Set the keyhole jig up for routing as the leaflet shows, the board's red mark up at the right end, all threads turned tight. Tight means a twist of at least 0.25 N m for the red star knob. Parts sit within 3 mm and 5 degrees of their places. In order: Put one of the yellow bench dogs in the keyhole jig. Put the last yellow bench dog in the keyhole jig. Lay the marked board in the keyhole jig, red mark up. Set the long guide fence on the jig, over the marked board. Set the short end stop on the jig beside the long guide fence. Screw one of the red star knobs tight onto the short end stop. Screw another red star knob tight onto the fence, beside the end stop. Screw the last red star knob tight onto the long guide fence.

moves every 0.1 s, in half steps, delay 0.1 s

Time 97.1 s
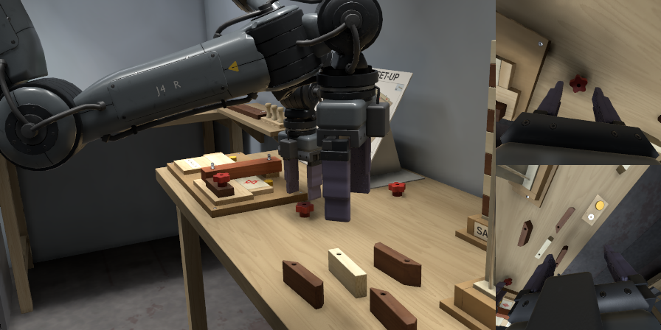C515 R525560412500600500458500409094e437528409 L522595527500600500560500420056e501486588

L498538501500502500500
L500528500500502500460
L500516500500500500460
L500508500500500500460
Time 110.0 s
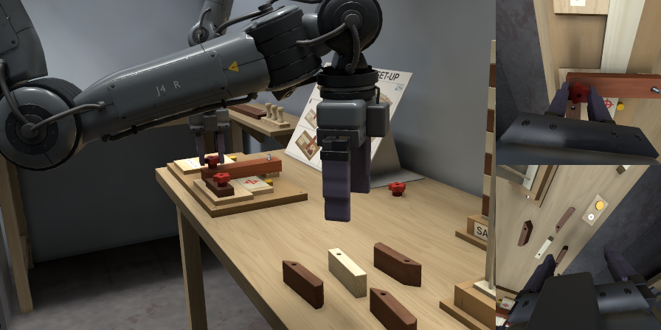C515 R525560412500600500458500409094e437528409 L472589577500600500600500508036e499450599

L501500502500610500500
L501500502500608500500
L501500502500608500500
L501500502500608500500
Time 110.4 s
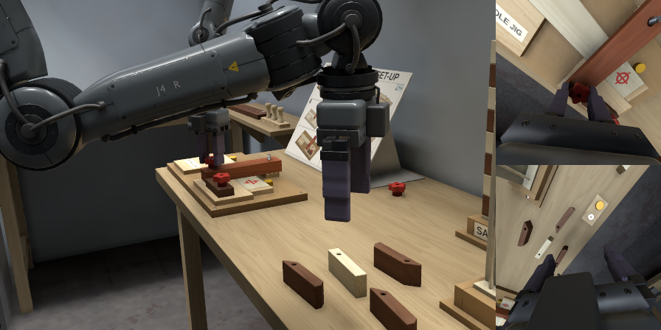C515 R525560412500600500458500409094e437528409 L472589578500600500573500432036e499450599

L501500502500608500500
L503500501500608500500
L502500499500608500500
L502500499500608500500
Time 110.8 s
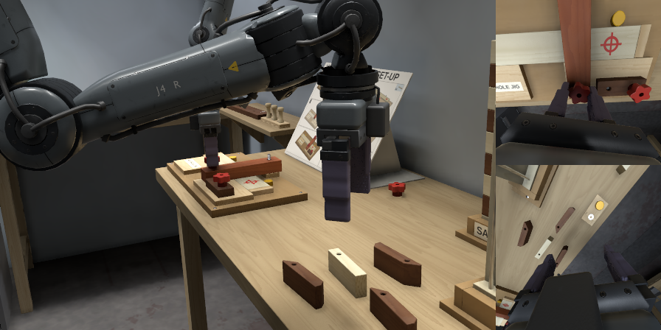C515 R525560412500600500458500409094e437528409 L472589578500600500500500400036e499450599

L502500499500610500500
L502500499500610500500
L502500499500606500500
L502500499500590500500
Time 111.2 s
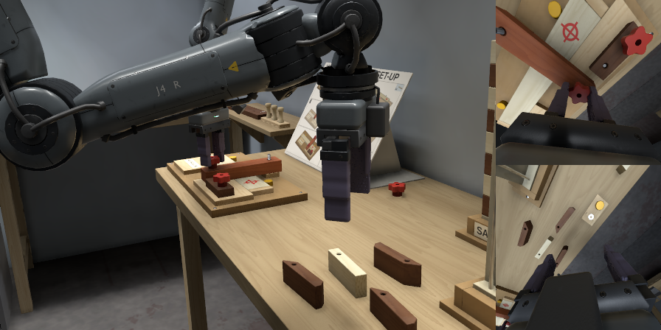C515 R525560412500600500458500409094e437528409 L473589578500600500427500432036e499450599

L500500500500570500513
L500500500500540500500
L500500500500514500500
hold
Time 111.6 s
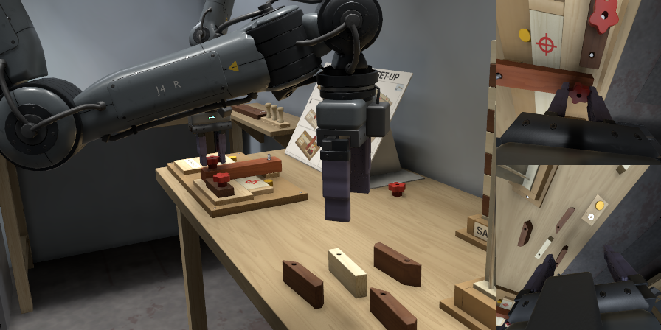C515 R525560412500600500458500409094e437528409 L473589578500600500405500469036e499450599

hold
hold
L500500500500494500500
L500500500500470500500
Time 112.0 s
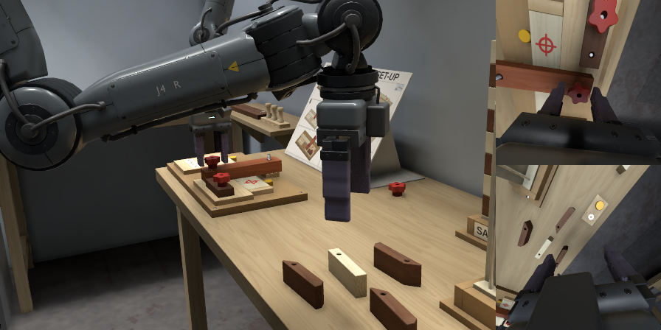C515 R525560412500600500458500409094e437528409 L473589578500600500405500468049e499450599

L497500499500440500500
L497500499500412500500
L499500498500392500500
L500500500500384500500
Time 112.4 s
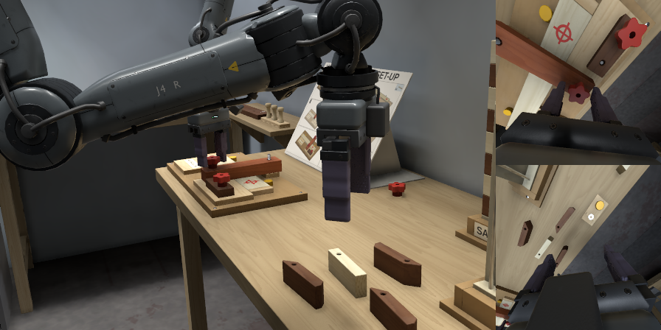C515 R525560412500600500458500409094e437528409 L472589578500600500434500425049e499450599

L500500500500384500500
L500500500500384500500
L500500500500384500500
L500500500500384500500
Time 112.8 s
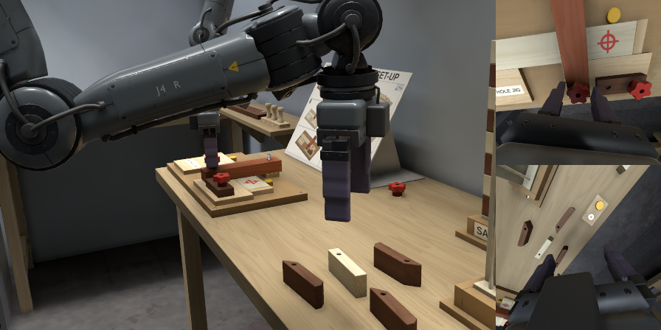C515 R525560412500600500458500409094e437528409 L472589577500600500515500401049e499450599

L500500500502384499500
L500500500502382499500
L500500500500384500500
L500500500500384500500
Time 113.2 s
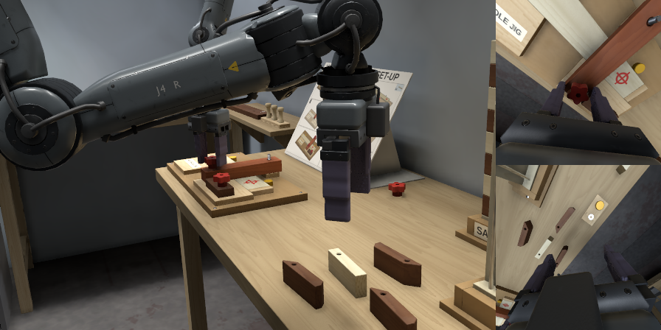C515 R525560412500600500458500409094e437528409 L472589577500600500586500450049e499450599

L501500502500384500500
L500500500500384500500
L500500500500382500500
L500500500500384500500
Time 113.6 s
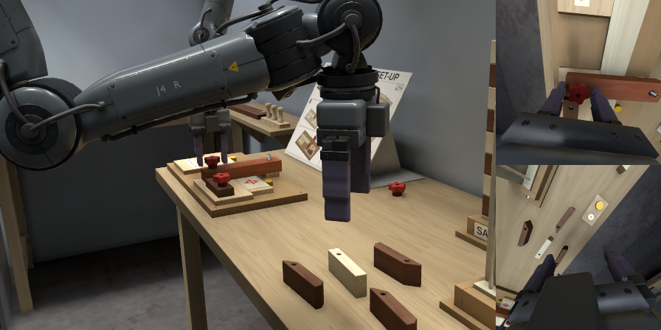C515 R525560412500600500458500409094e437528409 L472589578500600500594500534049e499450599

L500500500500384500500
L500500500500384500500
L500500500500384500500
L500500500500384500500
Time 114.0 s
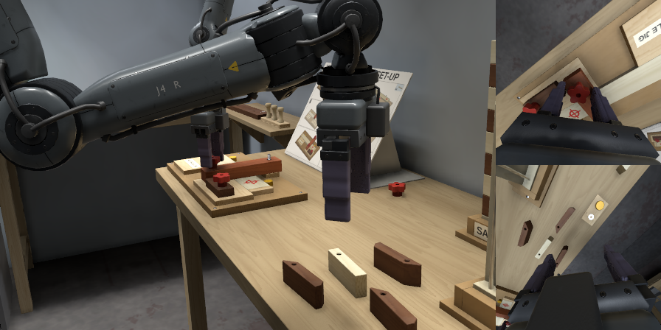C515 R525560412500600500458500409094e437528409 L472589577500600500533500594049e499450599

L500500500500386500500
L500500500500402500500
L501500497500422500460
L501500497500450500460
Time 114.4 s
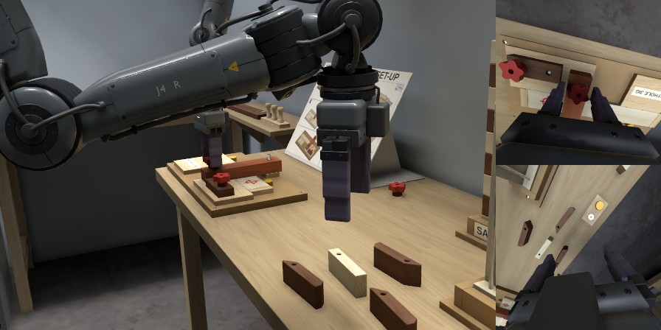C515 R525560412500600500458500409094e437528409 L472589577500600500457500590049e499450599

L500500500500474500460
hold
L500500500500498500460
L500500500500500500490
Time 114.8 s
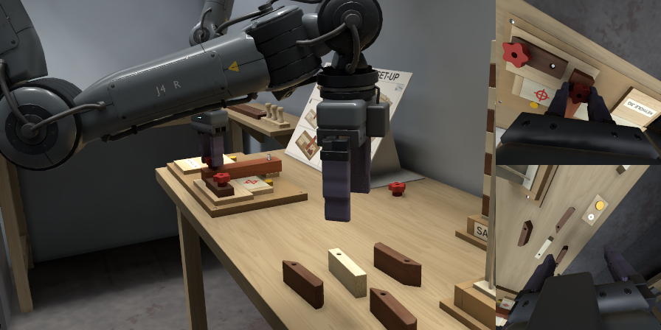C515 R525560412500600500458500409094e437528409 L472589577500600500441500581036e499450599

L500500500500500500490
L500500500500500500490
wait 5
L500500500500528500500
L500500500500560500500
L500500500500584500500
L500500500500600500500
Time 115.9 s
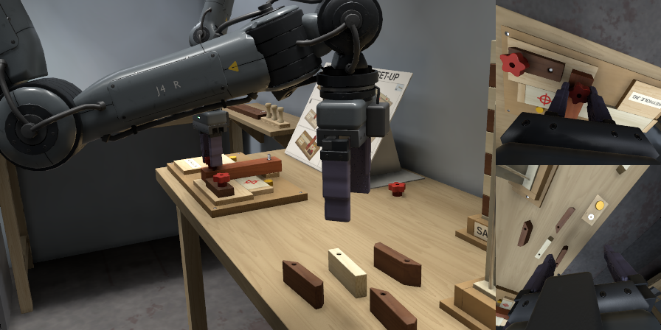C515 R525560412500600500458500409094e437528409 L472589577500600500460500592036e499450599

L500500500500606500500
L500500500500608500500
L500500500500608500500
L500500500500608500500
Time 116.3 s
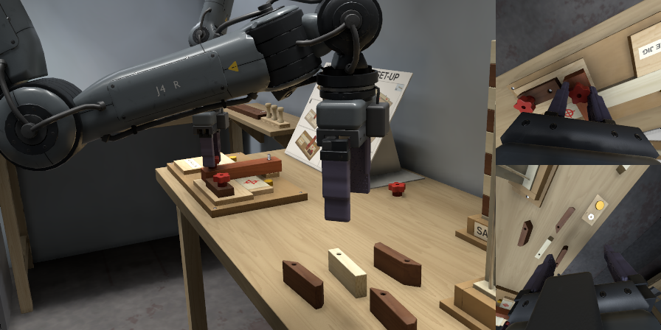C515 R525560412500600500458500409094e437528409 L472589577500600500536500593036e499450599

L500500500500608500500
L500500500500608500500
L500500500500608500500
L500500500500610500500
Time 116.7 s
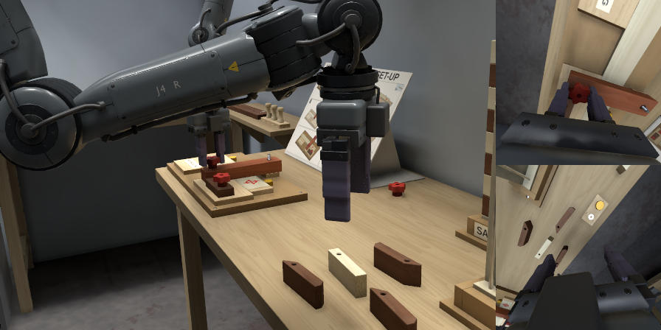C515 R525560412500600500458500409094e437528409 L472589577500600500593500537036e499451599

L500500500500610500500
L500500500500608500500
L500500500500608500500
L500500500500608500500
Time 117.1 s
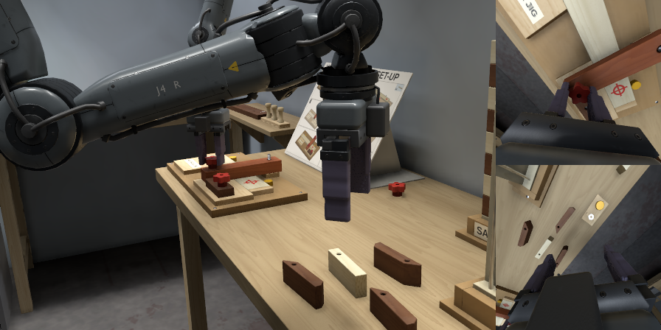C515 R525560412500600500458500409094e437528409 L472589578500600500590500457036e499451599

L500500500500608500500
L500500500500608500500
L500500500500608500500
L500500500500610500500
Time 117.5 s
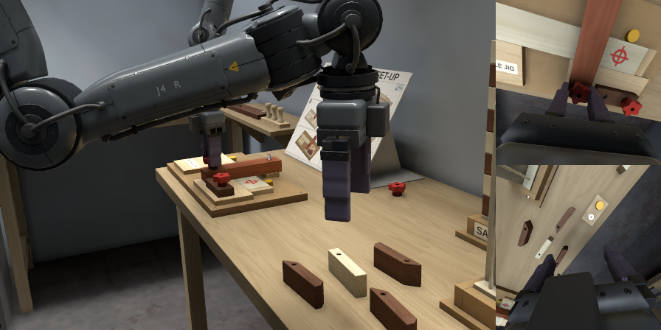C515 R525560412500600500458500409094e437528409 L472589578500600500531500405036e499451599

L500500500500610500500
L500500500500608500500
L500502500502608499500
L500502500502606499500
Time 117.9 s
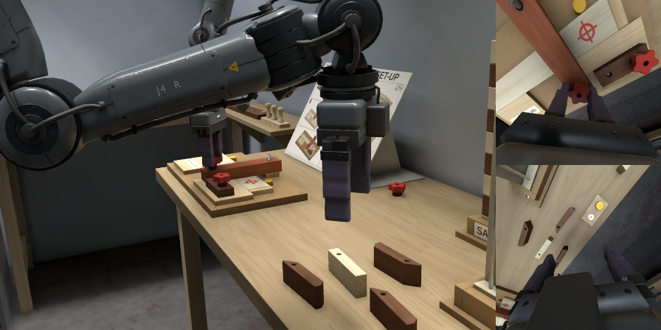C515 R525560412500600500458500409094e437528409 L472589578500600500451500413036e499450599

L500502500502592499500
L500502500502572499513
L500500500502540499500
hold
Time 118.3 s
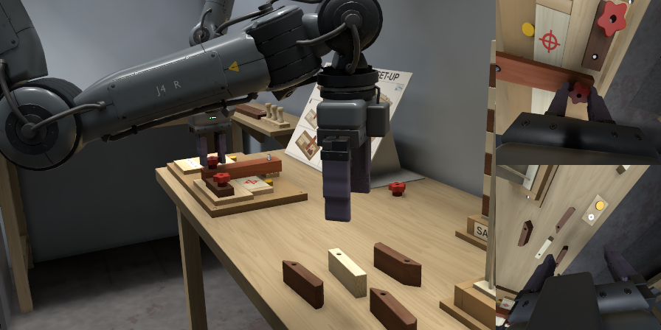C515 R525560412500600500458500409094e437528409 L473589578500600500407500464036e499451599

hold
L500500500500500500500
hold
L501500502500494500500
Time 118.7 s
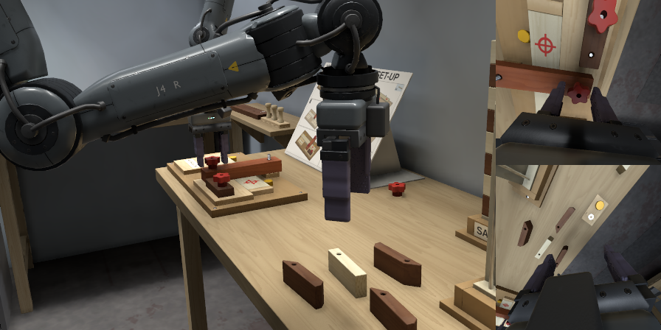C515 R525560412500600500458500409094e437528409 L472589578500600500405500469049e499451599

L500500500502470499500
L497500499502440499500
L497502499500412500500
L500500500500392500500
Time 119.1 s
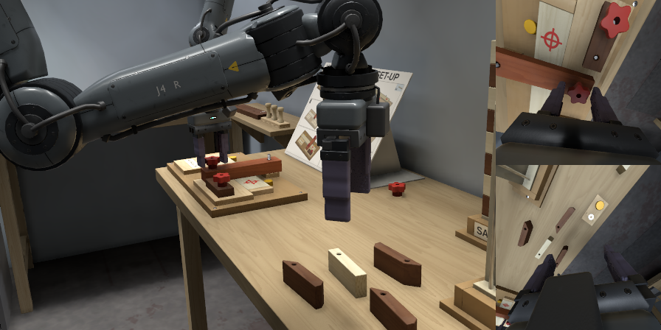C515 R525560412500600500458500409094e437528409 L472589578500600500415500448049e499451599

L500500500500384500500
L500500500499384498500
L500500500499384498500
L500500500500384500500
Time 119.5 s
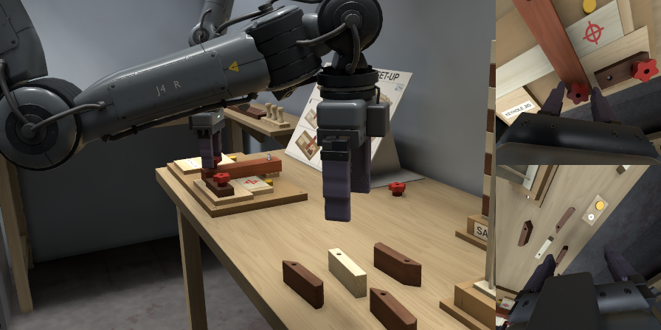C515 R525560412500600500458500409094e437528409 L472589577500600500482500402049e499451599

L500500500500384500500
L500500500500384500500
L500500500500384500500
L502500499500384500500
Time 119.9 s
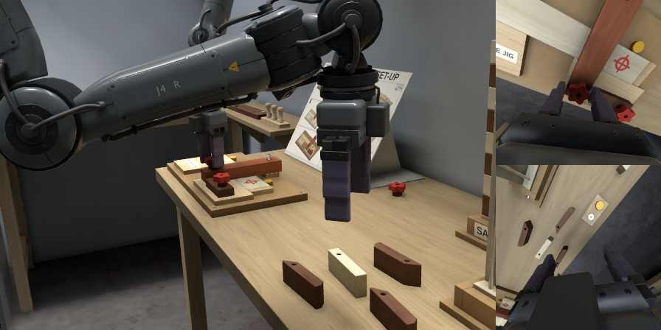C515 R525560412500600500458500409094e437528409 L472589577500600500565500424049e498451599

L500500500500384500500
L500500500500382500500
L500500500500382500500
L500500500500384500500
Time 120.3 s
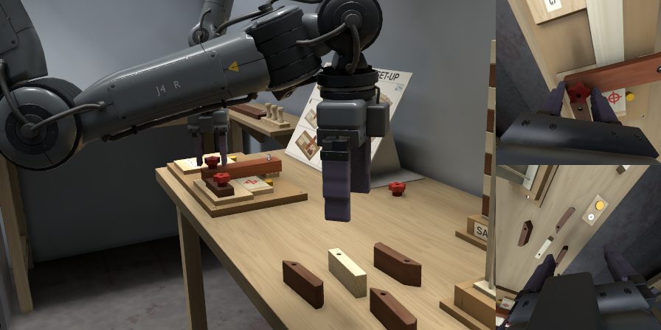C515 R525560412500600500458500409094e437528409 L472589577500600500600500502049e498451599

L500500500500384500500
L500500500500384500500
L500500500500384500500
L500500500500384500500
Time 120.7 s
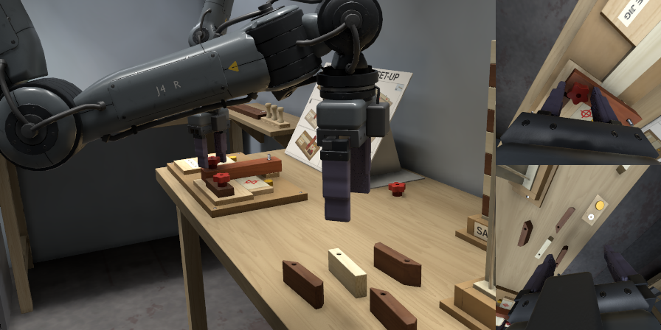C515 R525560412500600500458500409094e437528409 L472589577500600500562500578049e498451600

L500500500500384500500
L500500500500386500500
L500500500500402500500
L502500499500424500460
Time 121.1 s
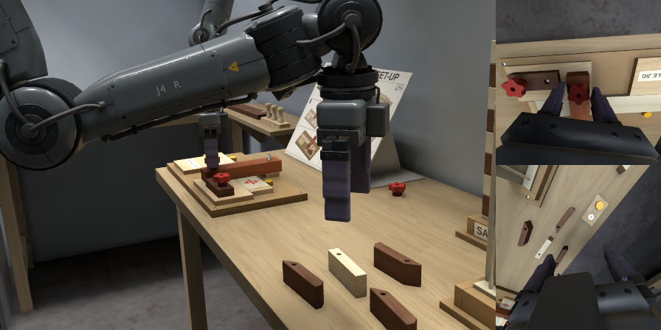C515 R525560412500600500458500409094e437528409 L472589577500600500479500598049e498451600

L502500499500450500460
L502500499499474498460
L500500500500490500500
hold
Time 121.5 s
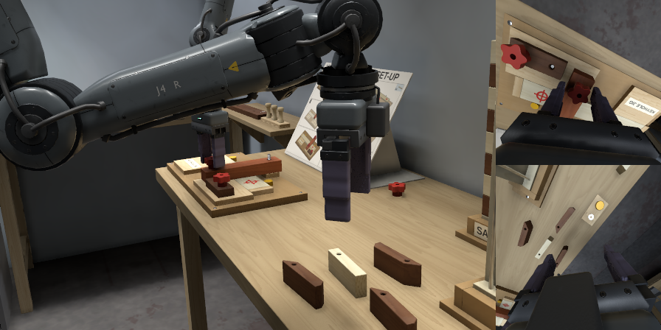C515 R525560412500600500458500409094e437528409 L473589577500600500442500582049e498451600

L500500500500500500462
hold
hold
hold
L500500500500530500500
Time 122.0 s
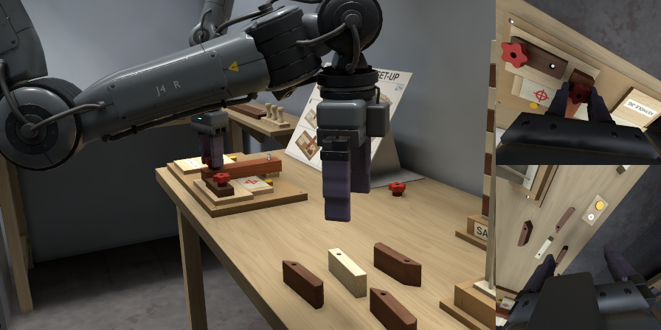C515 R525560412500600500458500409094e437528409 L472589577500600500441500581036e498451600

L500500500500562500500
L499500498500586500500
L499500498500604500500
L498500501500612500500
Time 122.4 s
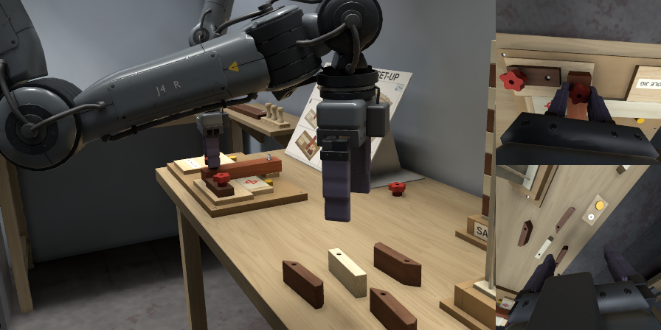C515 R525560412500600500458500409094e437528409 L472589577500600500488500599036e498451600

L498500501500612500500
L498500501500612500500
L498500501500612500500
L498500501500614500500
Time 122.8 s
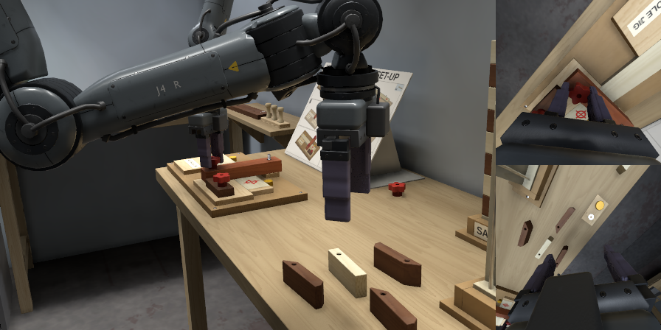C515 R525560412500600500458500409094e437528409 L472589577500600500567500574036e498451600

L498500501500614500500
L498500501500612500500
L498500501500612500500
L500500500500612500500
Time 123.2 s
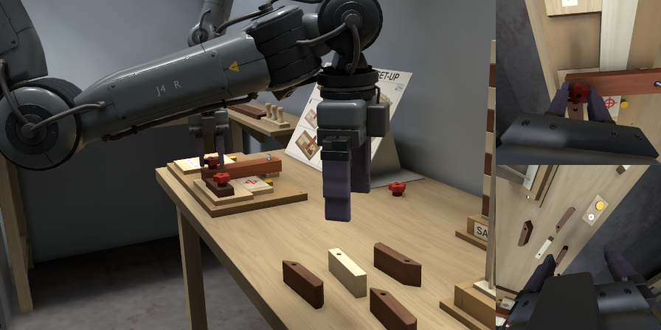C515 R525560412500600500458500409094e437528409 L472589578500600500600500499036e498451600

L500500500500614500500
L500500500500614500500
L500500500500612500500
L500500500500612500500
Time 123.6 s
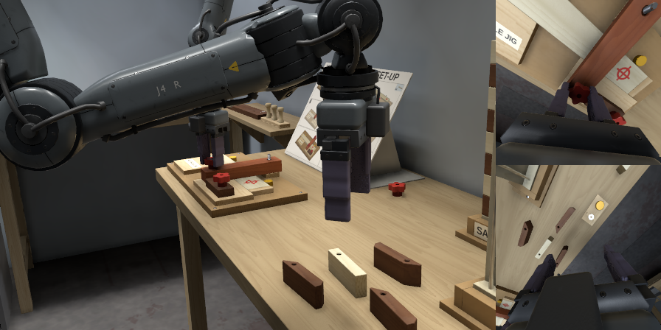C515 R525560412500600500458500409094e437528409 L472589578500600500564500423036e498451600

L500500500502614499500
L500500500502614499500
L500500500500608500500
L500500500500592500500
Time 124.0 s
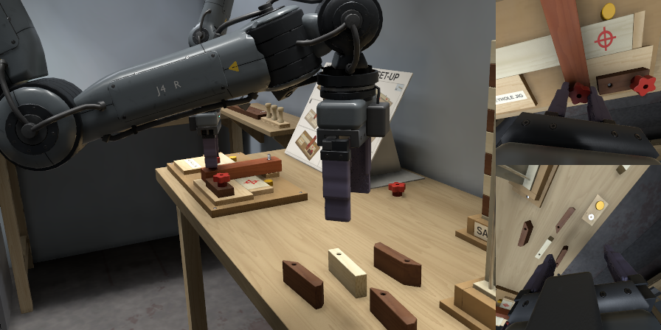C515 R525560412500600500458500409094e437528409 L472589578500600500485500401036e498451599

L500500500500574500500
L500500500500558500500
L500500500500544500500
L500500500500526500500
